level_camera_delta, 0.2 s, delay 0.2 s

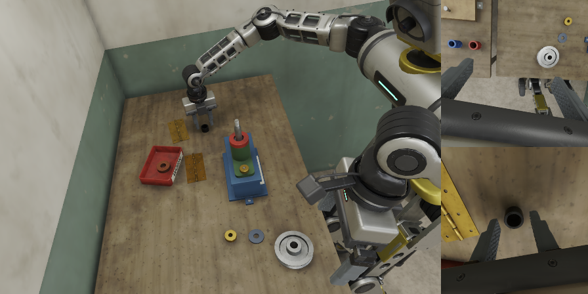R -175 834 944, 0 100 0, 97 0 25, 42. L 103 481 258, -28 96 1, 5 0 100, 110. Base. Camera 1648, -10 71 70, 99 14 0

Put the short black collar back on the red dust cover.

R499513500500500500500 L500500500 B500500500
